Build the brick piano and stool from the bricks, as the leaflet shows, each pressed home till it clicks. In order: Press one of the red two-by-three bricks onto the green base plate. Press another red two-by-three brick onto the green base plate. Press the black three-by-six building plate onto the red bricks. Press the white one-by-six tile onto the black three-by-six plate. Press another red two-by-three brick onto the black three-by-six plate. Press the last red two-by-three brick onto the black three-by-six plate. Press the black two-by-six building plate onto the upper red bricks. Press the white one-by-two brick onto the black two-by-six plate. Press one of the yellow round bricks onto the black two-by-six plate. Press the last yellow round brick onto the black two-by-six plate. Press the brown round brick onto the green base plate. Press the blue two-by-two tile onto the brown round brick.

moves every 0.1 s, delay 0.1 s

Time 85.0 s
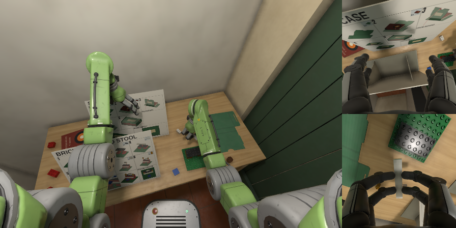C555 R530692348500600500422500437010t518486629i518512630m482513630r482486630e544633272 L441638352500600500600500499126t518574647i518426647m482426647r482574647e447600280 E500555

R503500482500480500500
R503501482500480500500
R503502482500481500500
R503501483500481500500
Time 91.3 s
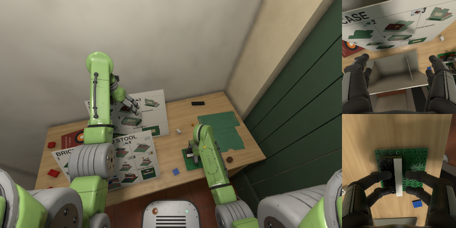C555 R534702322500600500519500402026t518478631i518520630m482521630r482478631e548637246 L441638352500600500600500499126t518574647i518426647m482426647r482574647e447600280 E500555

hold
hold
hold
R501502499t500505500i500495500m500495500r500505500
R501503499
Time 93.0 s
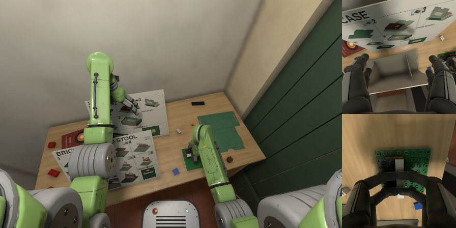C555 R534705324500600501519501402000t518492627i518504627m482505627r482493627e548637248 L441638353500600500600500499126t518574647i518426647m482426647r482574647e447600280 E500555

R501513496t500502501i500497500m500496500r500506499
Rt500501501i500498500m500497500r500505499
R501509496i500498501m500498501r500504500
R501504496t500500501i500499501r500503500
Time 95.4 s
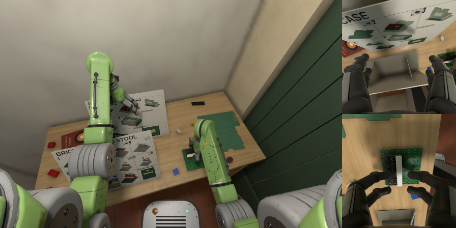C555 R534694322500600500519500402030t518478631i518524630m482524631r482476631e548635247 L441638352500600500600500499126t518574647i518426647m482426647r482574647e447600280 E500555

R500509499t500501500i500495500m500495500r500505500
R500509499t500502500i500495500m500495500r500505500
R500509499t500503500i500495500m500495500r500505500
R500511499t500504500i500495500m500495500r500505500
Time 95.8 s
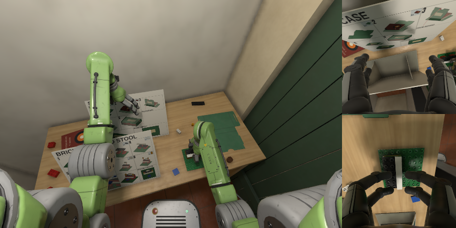C555 R534698322500600500519500402023t518480631i518519630m482519631r482481631e548636247 L441638352500600500600500499126t518574647i518426647m482426647r482574647e447600280 E500555

R500514499t500504500i500495500m500495500r500505500
R500513499t500504500i500495500m500495500r500505500
R500510499t500504500i500495500m500495500r500505500
R501509499t500504500
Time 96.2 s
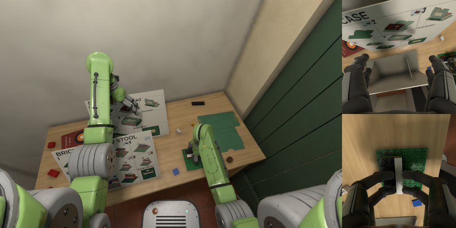C555 R534703322500600500519500402013t518484631i518513630m482513631r482487631e548637247 L441638352500600500600500499126t518574647i518426647m482426647r482574647e447600280 E500555

R500510500t500504500
R500511500t500500499i500499499m500498499r500502499
R500513498t500503497i500494497m500493497r500506497
R501516498t500503497i500493497r500506497
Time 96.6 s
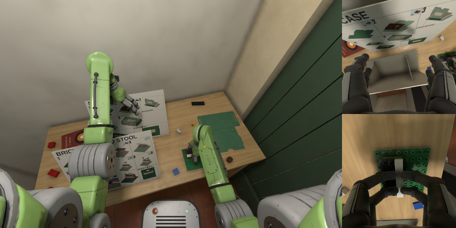C555 R534705323500600500519500402006t518488631i518510629m482510629r482491630e548638248 L441637353500600500600500499126t518574647i518426647m482426647r482574647e447600281 E500555

R501518498t500504498i500493499m500494499r500507498
R501518496t500503499i500496500m500496500
Ri500497501m500494501r500506500
R501512495t500503499m500494500r500506499
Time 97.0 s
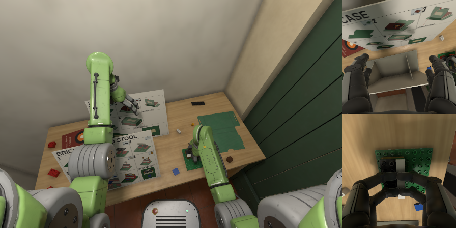C555 R534706324499600501519501402000t518490628i518504625m482506625r482494626e549638248 L441638353500600500600500499126t518574647i518426647m482426647r482574647e447600281 E500555

R501505495t500504499i500496500m500493500r500507499
R501500496t500505498i500495499m500492499r500509498
R501495496t500505498i500496499
R501495496t500504498i500497499m500494498r500507498
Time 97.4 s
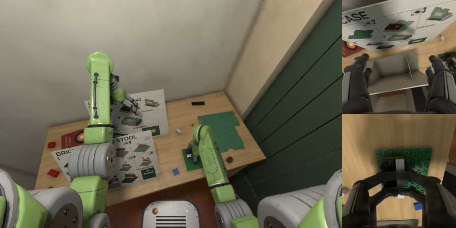C555 R534705323499600500519500402000t518490629i518503627m482505627r482494628e548637247 L441638352500600500600500499126t518574647i518426647m482426647r482574647e447600280 E500555

Rt500500502i500507504m500504503r500496502
Rm500504502
Ri500506503
hold
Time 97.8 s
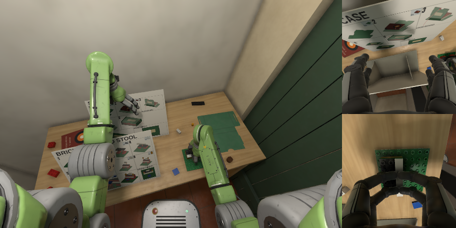C555 R534704322500600500519500402000t518491630i518507629m482508630r482492630e548637247 L441637353500600500600500499126t518574647i518426647m482426647r482574647e447600280 E500555

hold
R500495499t500495500i500505500m500506500r500495500
R500488499t500489501i500511500m500511500r500489500
R500476500t500484500i500516500m500516500r500484500
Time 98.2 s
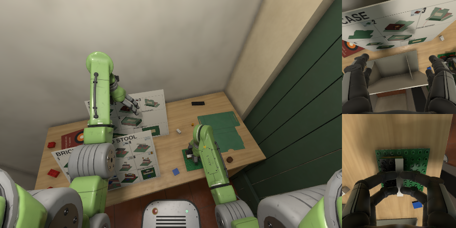C555 R534703322500600500519500402004t518490631i518510631m482510631r482490631e548637246 L441638352500600500600500499126t518574647i518426647m482426647r482574647e447600280 E500555

R500468499t500485501i500515500m500515500r500485500
R500476500m500510500
R500491499
Rt500499500
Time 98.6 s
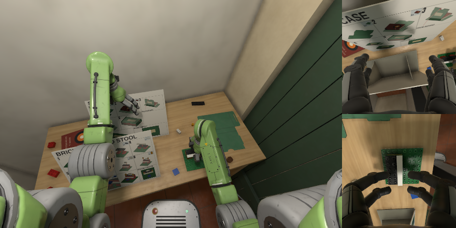C555 R534692322500600501519501402038t518473632i518526631m482526631r482474631e548635246 L441638352500600500600500499126t518574647i518426647m482426647r482574647e447600280 E500555

Rt500500499
Rt500498499i500497500m500497500r500503500
R500503499t500503499i500495500m500495500r500505500
R500505499t500506499m500495500
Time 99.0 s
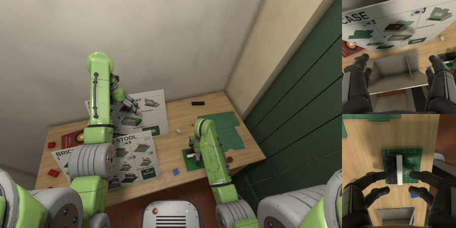C555 R534692322500600500519500402041t518471631i518528631m482528631r482472631e548635247 L441638352500600500600500499126t518574647i518426647m482426647r482574647e447600280 E500555

R500507499i500495500m500495500r500505500
R501507499t500504500i500495500m500495500r500505500
R500506499t500502500i500495500m500495500r500505500
R500506499t500502500i500495500m500495500r500505500
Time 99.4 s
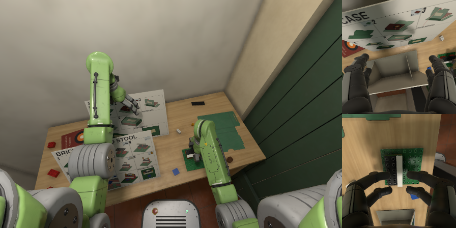C555 R534694322500600500519500402029t518477630i518522631m482522631r482478631e548635247 L441638352500600500600500499126t518574647i518426647m482426647r482574647e447600280 E500555

R500506498t500503500i500495500m500495500r500505500
R501506498500500499500t500504500i500495500m500495500r500505500
R500506498t500504500i500495500m500495500r500505500
R500507499t500504500i500495500m500495500r500505500
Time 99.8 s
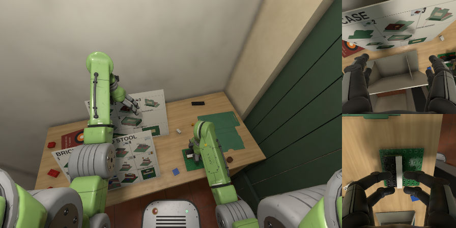C555 R534696322500600500519500402020t518480631i518516631m482516631r482484631e548636246 L441638352500600500600500499126t518574647i518426647m482426647r482574647e447600280 E500555

R500507499t500504500i500495500m500495500r500505500
R500507499t500504500
R500510499t500505500
R500513499t500505500
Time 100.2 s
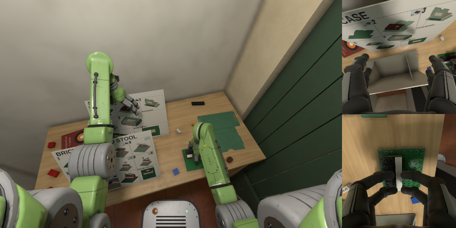C555 R534699322501600500519500402010t518485631i518510631m482511631r482489631e548636246 L441638352500600500600500499126t518574647i518426647m482426647r482574647e447600280 E500555

R501512500t500502500
R500510499t500502499i500496498m500496498r500505498
R500510499t500502500i500499500m500499500r500501500
R500511499t500502499i500497499m500497499r500503499
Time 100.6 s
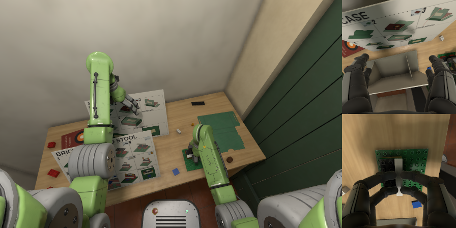C555 R534703322501600500519499402004t518489630i518509630m482509630r482491630e548637246 L441638352500600500600500499126t518574647i518426647m482426647r482574647e447600280 E500555

R500513499t500501500i500502501m500502501r500498501
R501516498t500500501
R501519497i500503503m500503503r500496503
R501523497t500498503i500503504m500503504r500495504
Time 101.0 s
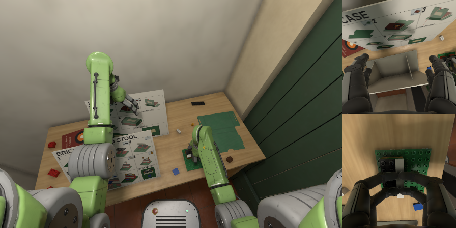C555 R534705323500600501519501402000t518492628i518507628m482508628r482494628e548638248 L441637353500600500600500499126t518574647i518426647m482426647r482574647e447600281 E500555

R501524497t500499502i500501502m500501502r500498502
Rt500500501i500497501m500497501r500502501
R501517496t500503500i500493499m500493499r500505499
R501508495t500505499i500490498m500489498r500509497
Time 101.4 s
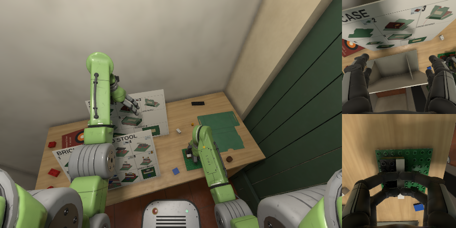C555 R534706324500600502519502402000t518493626i518508626m482509625r482495626e548638249 L441637353500600500600500499126t518574647i518426647m482426647r482574647e447600282 E500555

R501501495i500491498
R501495496i500493498m500492498
R501495496t500504499i500494498m500494498r500507498
Rt500497503i500505503m500504503r500496503
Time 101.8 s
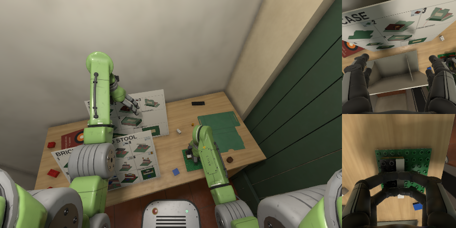C555 R534705322501600500519500402000t518493628i518505627m482506627r482495628e548637246 L441638352500600499600500499126t518574647i518426647m482426647r482574647e447600280 E500555

hold
Rm500503502
hold
Rr500499500
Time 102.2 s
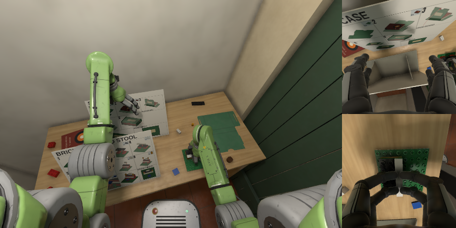C555 R535704322501600500519500402002t518491631i518509630m482509630r482491631e548637246 L441637352500600500600500499126t518574647i518426647m482426647r482574647e447600280 E500555

hold
R500499499t500497500i500503500m500503500r500496500
R500495499t500491500i500509500m500509500r500491500
R499488499t500486500i500514500m500514500r500486500
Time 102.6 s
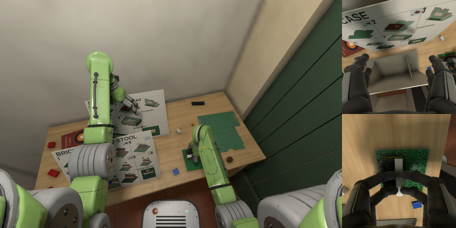C555 R534703322501600500519500402006t518489631i518511630m482511630r482489631e548637246 L441637352500600500600500499126t518574647i518426647m482426647r482574647e447600280 E500555

R499475500t500484501i500516500m500516500r500484500
R500468499
R500477500
R500492499
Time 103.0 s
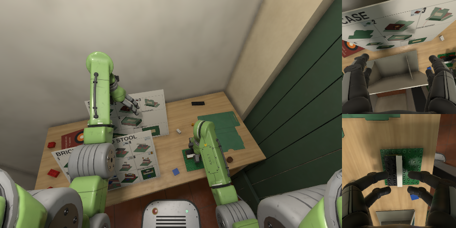C555 R534693322501600500519500402038t518472632i518526630m482526630r482473631e548636246 L441638352500600500600500499126t518574647i518426647m482426647r482574647e447600280 E500555

hold
Rt500501499
hold
Lt500499500i500501500m500501500r500499500
R500495499 L491500498500501500500t500494500i500506500m500506500r500494500
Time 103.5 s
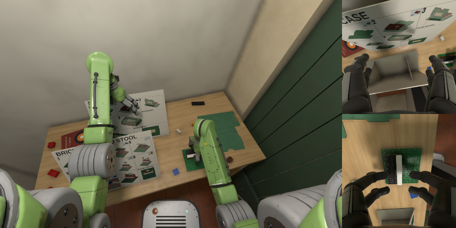C555 R534692322501600500519500402040t518472631i518528630m482528630r482472631e548635246 L441638352500600500600500499126t518574647i518426647m482426647r482574647e447600280 E500555

R500486499 L477500497500502500500t500488500i500512500m500512500r500488500
R502476501502501500500 L462501495500504500500t500488500i500512500m500512500r500488500
R504469502503502500500 L453501492500505500500t500491500i500511500m500511500r500489500
R507462505505503500500 L448501488500505500500t500494500i500511500m500511500r500489500
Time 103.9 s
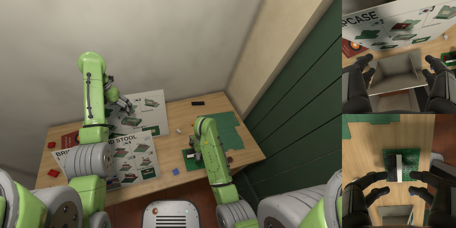C555 R534687322501600501519501402040t518472631i518528630m482528630r482472631e548634246 L433637352500600499600500496110t518563647i518437647m482437647r482563647e444600280 E500555

R510457508506504500500 L448500486500505500500t500495500i500511500m500511500r500489500
R513454511507505501500 L448500483501506501500t500495500i500511500m500511500r500489500
R514454512507505501500 L448501481501506501500t500494500i500511500m500511500r500489500
R515455513506505500500 L449501478500505501500t500492500i500511500m500511500r500489500
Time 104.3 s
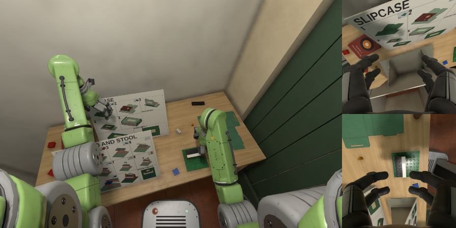C555 R538669326500600510513510401040t518472631i518528630m482528630r482472631e549630247 L411637347501600500599499488090t518556647i518449647m482449647r482551647e437601279 E500555

R515455514506505500500 L451500475500505501500t500492500i500511500m500511500r500489500
R515457513506505501500 L453501473500506501500t500491500i500512500m500512500r500488500
R514460511506505501500e500492507 L454501470500506501500t500491500i500511500m500511500r500489500e484498490
R513466510506504501500 L455500468500505501500t500491500i500505500m500505500r500495500
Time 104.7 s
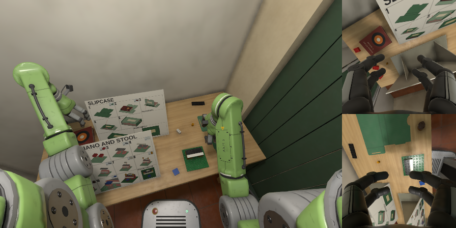C555 R545650331500598519506519402040t518472631i518528630m482528630r482472631e549624251 L391638337501600500598499480068t518546647i518462647m482462647r482538647e429601276 E500555

R511471509505503500500 L457500466500505501500t500490500i500504500m500504500r500496500
R508480506503502500500 L459501464500505501500t500499499
Re500496503 L460501461499506500500t500493499i500514497m500514497r500486497e486497487
R501499500 L462501459499506500500t500497500i500501500m500501500r500499500e487495486
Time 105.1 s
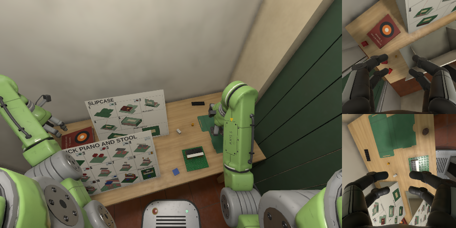C555 R549638335500597526501526403040t518472631i518528630m482528630r482472631e549620255 L373638323500600500596500473051t518536647i518469647m482469647r482531647e423602271 E500555

L464500458500505501500t500495500
L467501456500505501500t500497500i500494501m500494501r500506501
L469500455500505501500t500498500
L472500453500506501500
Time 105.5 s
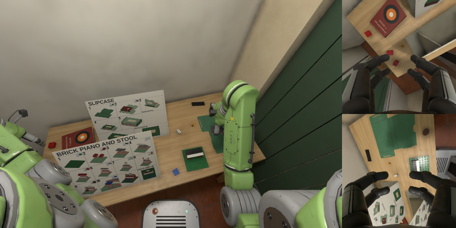C555 R549638336500597526501526403040t518472631i518528630m482528630r482472631e549620255 L357639306501600500594499465045t518532646i518471647m482471647r482529647e417601265 E500555

L474501452499506501500
L477506451499505500500
L479512451499505500500
L483524455500505500500
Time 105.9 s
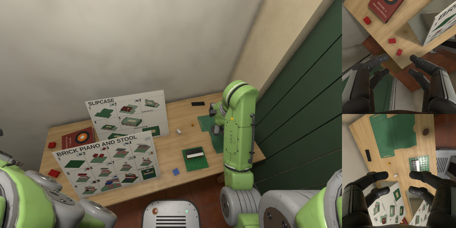C555 R549638336500597526501526403040t518472631i518528630m482528630r482472631e549620255 L346639287500600500591500458045t518531646i518470647m482470647r482530647e413603259 E500555

L487535463500506501500
L493545474499506501500
L497551485499506501500
L499554494500505501500
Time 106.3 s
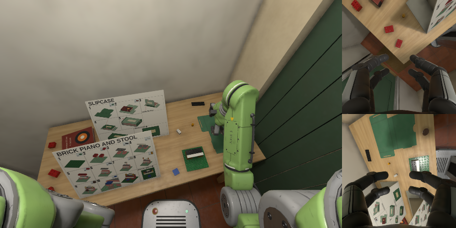C555 R549638336500597526501526403040t518472631i518528630m482528630r482472631e549620256 L340652272501600500587500450045t518531646i518470647m482470647r482530647e411613253 E500555

L500555498500505501500
L501553500500505501500
L501550500500505501500
L501544501500504501500
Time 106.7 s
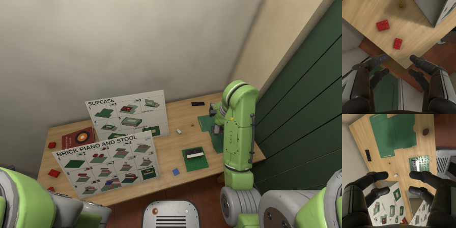C555 R549638336500597526501526403040t518472631i518528630m482528630r482472631e549620255 L340674270501600500583499444045t518531646i518470647m482470647r482530647e413624252 E500555

L501538501500504501500
L501529501
L501523501
L501515500
